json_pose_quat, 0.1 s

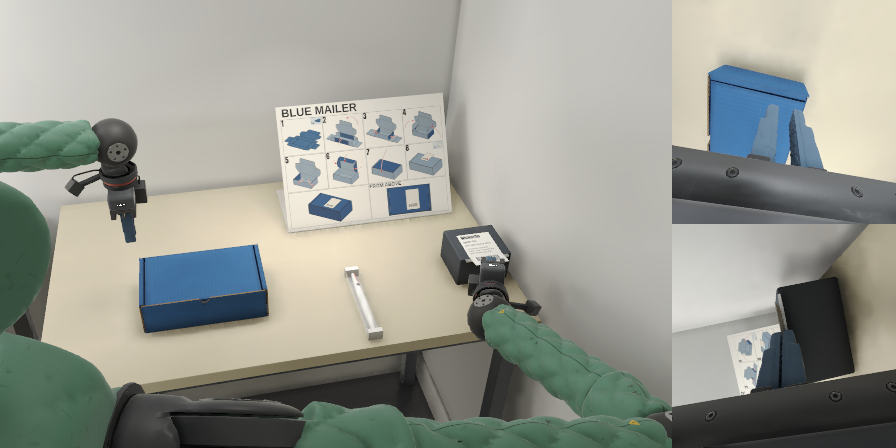R 870 -660 931, 97 -18 -16, -17 -4 -99, 0. L 825 86 1023, 0 0 -100, 97 24 0, 13. Base. Camera -293 -334 1880, 81 0 -59, 2 -100 2
{"right": {"position": [0.870, -0.660, 0.931], "rotation": [0.398, -0.507, 0.566, -0.514], "gripper": 0.000}, "left": {"position": [0.825, 0.086, 1.023], "rotation": [0.002, -0.616, -0.788, 0.000], "gripper": 0.013}, "base": [0.000, 0.000, 0.000]}

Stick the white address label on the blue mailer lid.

{"right": {"position": [0.869, -0.660, 0.942], "rotation": [0.396, -0.509, 0.566, -0.513]}, "left": {"position": [0.826, 0.086, 1.022]}}
